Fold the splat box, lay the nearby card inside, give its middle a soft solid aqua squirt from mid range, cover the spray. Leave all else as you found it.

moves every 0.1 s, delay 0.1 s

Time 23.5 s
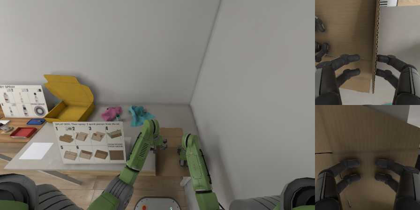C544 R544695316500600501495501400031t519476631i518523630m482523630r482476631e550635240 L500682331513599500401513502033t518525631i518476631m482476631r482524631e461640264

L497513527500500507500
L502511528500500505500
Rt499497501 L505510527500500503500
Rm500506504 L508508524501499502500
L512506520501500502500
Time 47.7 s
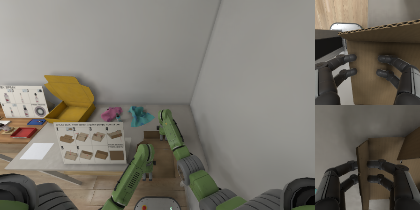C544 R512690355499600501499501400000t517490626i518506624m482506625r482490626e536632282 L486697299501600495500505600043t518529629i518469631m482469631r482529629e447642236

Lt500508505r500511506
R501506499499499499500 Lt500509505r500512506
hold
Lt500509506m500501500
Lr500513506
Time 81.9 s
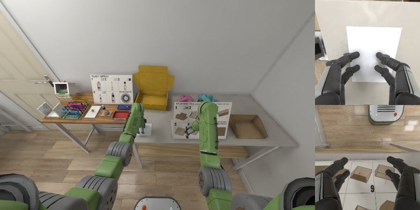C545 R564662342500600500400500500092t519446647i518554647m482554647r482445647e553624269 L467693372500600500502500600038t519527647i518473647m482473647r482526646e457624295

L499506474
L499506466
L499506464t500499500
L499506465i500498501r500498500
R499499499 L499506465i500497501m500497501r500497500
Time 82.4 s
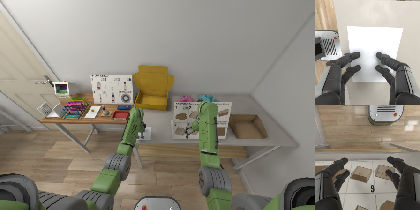C544 R564662342500600500400500500092t519446647i518554647m482554647r482445647e553624270 L467693360500600502502498600035t519527647i518476646m482476646r482529647e456630285

L499506466m500496501
L499504468i500496502m500496502r500496500
L499497477m500495502
L499489487500500500500i500497501m500497501r500496500
L499484488509500500500i500500499m500501499r500498500
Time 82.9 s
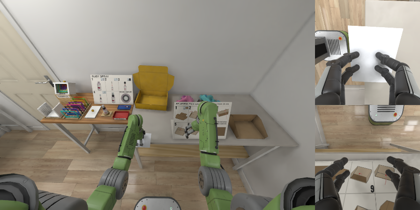C544 R563662342500600500400500500092t519446647i518554647m482554647r482445647e553624270 L466692347500600501502499600038t519526647i518472648m482472648r482526647e455635271

L499486481518500500500i500501499r500501500
L499491477523500500500
L500494479525500500500i500501500
L500497482526500499500
L500499484527500499500
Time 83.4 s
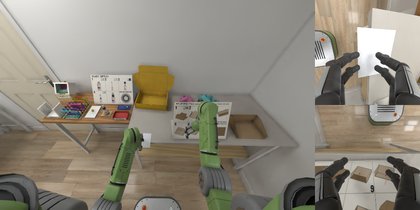C544 R563661342500600500400500500092t519446647i518554647m482554647r482445647e553624270 L466687340500594535502465594037t519526647i518473647m482473646r482526647e451641247

L499504486524500499500
L500509488520500499500
L500515492513500499500
L501520495
L500516498
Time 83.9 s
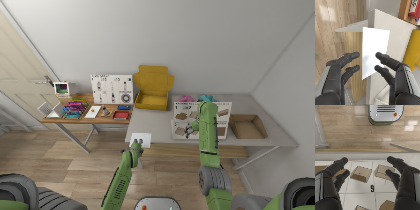C544 R564662342500600500400500500092t519446647i518554647m482554647r482445647e554624270 L466691335501577563502437577036t519526647i518474647m482473646r482526647e445642221

L500509499
L500503499
L500501499
hold
hold
L499500508501502500500
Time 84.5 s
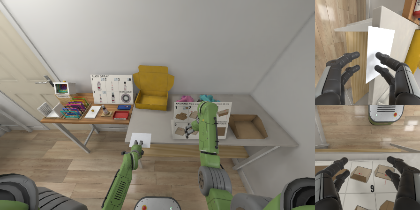C544 R564662342500600500400500500092t519446647i518554647m482554647r482445647e553624270 L466695335501577564502436577036t519526647i518474647m482473646r482526647e445643221

L500501517501503500500
L500501522
L501500520500501500500t500497500i500503500m500502500r500497500
L500497511t500495500i500505500m500505500r500495500
L500495502t500495500i500505500r500495500
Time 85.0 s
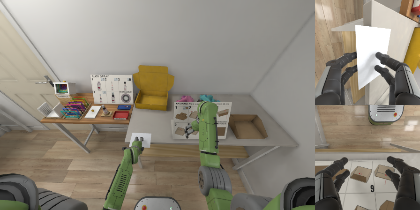C544 R564662342500600500400500500092t519446647i518554647m482554647r482445647e553624270 L466695343503577564504436577035t519525647i518474647m482474646r482526647e447645227

L500492496t500495500i500505500m500505500r500495500
L500491495t500495500i500505500m500505500r500495500
L500490496t500495500i500505500m500505500r500495500
L500489498t500495500i500505500m500505500r500495500
L500489499t500495500i500505500m500505500r500495500
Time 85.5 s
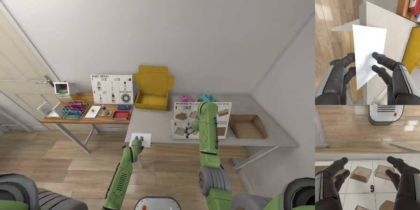C544 R564662342500600501400500500092t519446647i518554647m482554647r482445647e553624270 L466691343503576564504436576017t519516647i518483647m482482646r482517647e447644227

L500489499t500495500i500505500m500505500r500495500
L500489500t500495500i500506500m500505500r500495500
L500488500t500495500i500506500m500505500r500495500
L500489501t500495500i500506500m500505500r500495500
L500491501t500495500i500506500m500505500r500495500
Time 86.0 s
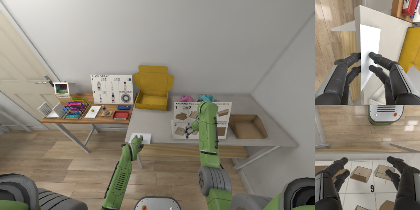C544 R564662342500600500400500500092t519446647i518554647m482554647r482445647e553624270 L466686343503577564504436576003t519509647i518490647m482488647r482511647e447644227

L500492502t500494500i500506500m500505500r500495500
L500492502t500493499i500507499m500505500r500495500
L500492503t500497498i500504498m500506499r500494499
L500493502t500497498m500507499r500493499
L500495502t500494497i500507497m500504498r500495498
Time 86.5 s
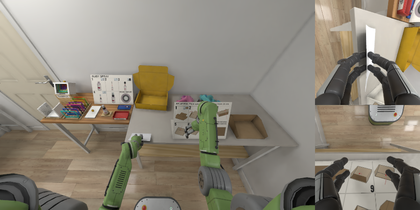C544 R564662342500600500400500500092t519446647i518554647m482554647r482445647e553624270 L466682344503577564504436576000t518507649i518492649m482492648r482507648e448643229

L500493503t500490496i500512495m500510495r500490495
L500482507t500487495i500517493m500515493r500485492
L500470512t500486494i500519492m500517492r500483492
L500464514r500483492
L503462512499499500500i500519491r500483492
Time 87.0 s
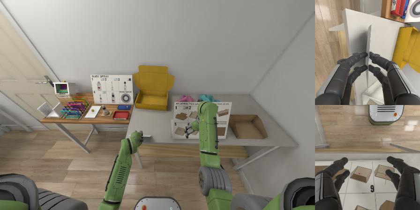C544 R564662342500600500400500500092t519446647i518554647m482554647r482445647e553624270 L467674348503577564504436576000t519506648i518492648m482493648r482507648e449643234

L515465497495495500500
L529470480491490499500
L536473470490487498500
L537473468490487499500
L537473468489487498500
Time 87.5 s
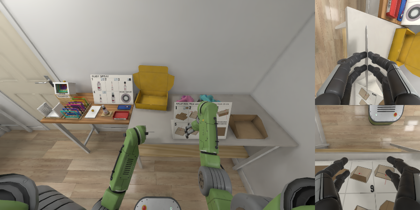C544 R564662342500600500400500500092t519446647i518554647m482554647r482445647e554624269 L476658343497582557494443582000t519506648i518494647m482493647r482506648e451639243

L536474470488487498500
L533476472489487499500
L530478475490489499500
L520485482493492499500
L511491489495496499500
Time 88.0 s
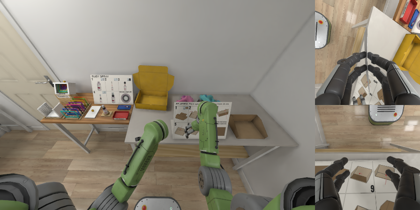C544 R563662342500600500400500500092t519446647i518554647m482554647r482445647e553624270 L494644327488592538472460587000t518504648i518492648m482493647r482506648e460625253

L503497494
L500499497
hold
L499499499500499500500
hold
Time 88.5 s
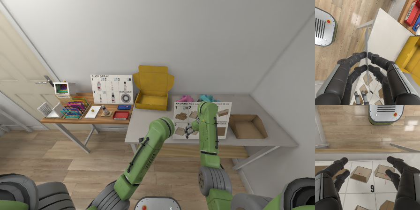C544 R563662342500600500400500500092t519446647i518554647m482554647r482445647e553624270 L496643326488593535470463588000t518504648i518492648m482494647r482506648e460624253

hold
L500500499
hold
B501499499
B504494495
B508485489
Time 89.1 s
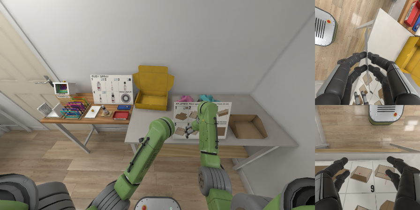C544 R564662342500600501400500500092t519446647i518554647m482554647r482445647e553624270 L496643326487593535469463588000t518504648i518492648m482494647r482506648e461624253

B513476482
B517469477
B520462471
B523455467
B527449462
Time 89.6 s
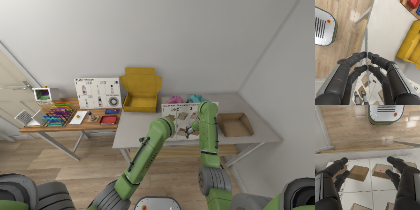C544 R564662342500600500400500500092t519446647i518554647m482554647r482445647e551624269 L497643326488593535469463588000t518505648i518492648m482494647r482506648e459624252

B529445459
B530441455
B531438453
B533436452
B534435452
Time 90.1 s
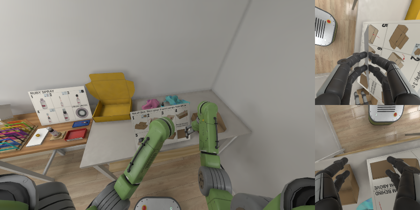C544 R564662342500600500400500500092t519446647i518554647m482554647r482445647e550624268 L496643325488593535469463588000t518505648i518492648m482494647r482506648e457624250

B533435452
B532436452
B531439454
B530443457
B528447460
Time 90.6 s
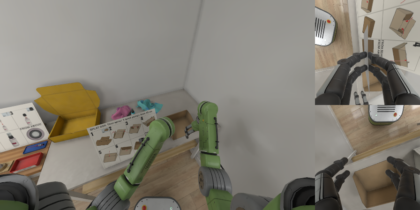C545 R563662342499600500400499500092t519446647i518554647m482554647r482445647e549624268 L496643325487593535469463588000t518505648i518492648m482493647r482506648e456624250

B525453464
B522459469
B519465474
B515472480
B510481485
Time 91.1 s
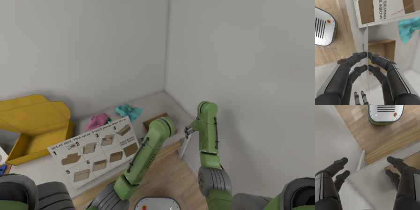C545 R563662341499600500400499500092t519446647i518554647m482554647r482445647e552624269 L495643325487593535469463588000t518505648i518492648m482494647r482506648e459624252

B506489491
hold
hold
hold
hold
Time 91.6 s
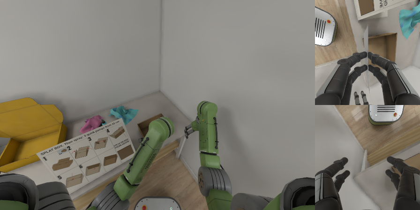C544 R563661342500600501400500500092t519446647i518554647m482554647r482445647e553624269 L496643325487593535469463588000t518505648i518492648m482494647r482506648e460624253

hold
hold
hold
hold
hold
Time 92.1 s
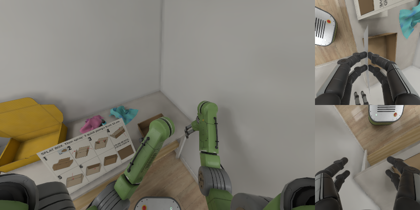C544 R563662342500600500400500500092t519446647i518554647m482554647r482445647e553624269 L496643326487593535469463588000t518505648i518492648m482494647r482506648e460624253

Re500501501 L503494520498493499500e512487519
L507489542496486498500
L507488557497486498500
L504493561500490499500
L501501561504495501500e516493542
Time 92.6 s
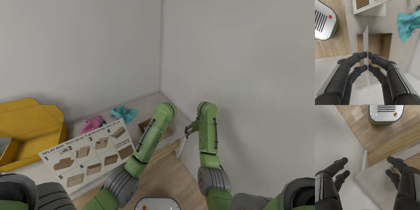C544 R563663342500600501400500500092t519446647i518554647m482554647r482445647e553626270 L498641343484594528455467583000t518505648i518492648m482494647r482506648e468618267

L498510555508499503500e511500530
L496520540510500504500
L496527524510500504500
L497536512511501504500
L497543507512501505500
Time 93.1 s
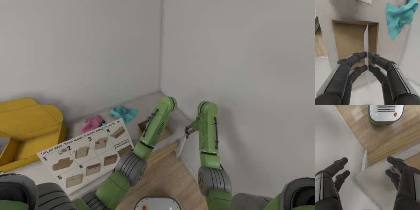C545 R563661342500600501400500500092t519446647i518554647m482554647r482445647e553625269 L497649365476589538455455577000t518505648i518492648m482493647r482506648e474618280

L496548505512500506500
L497548504512500506500
L498544502510501505500
L499537500507501503500
L501529496
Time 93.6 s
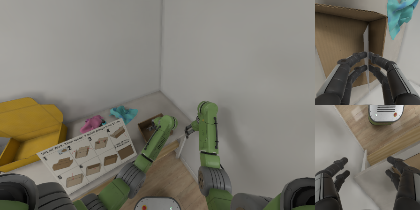C545 R563662342500600500400500500092t519446647i518554647m482554647r482445647e553625269 L496673369468578554461437567000t518505648i518492648m482493647r482506648e472633272

L502523492502501500500m500515493r500484492
L502515492t501494496i500512494m500509495r500490494
L501509495501500500500t501505498i500499497m500498498r500502497
L501505498500500500500t501512499i500491498m500490499r500510499
L500505498499500499500t500512500i500489499m500488500r500512500
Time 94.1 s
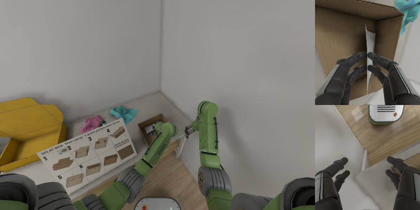C544 R563661342500600501400500500092t519446647i518554647m482554647r482445647e553625270 L497680367468577555461436566000t518508646i518492646m482492646r482508646e471635270

L500506498497500498500
L500507498494500496500i500496501m500496501r500504500
L500509498490500494500
L499510498487500492500
L501510496487500492500
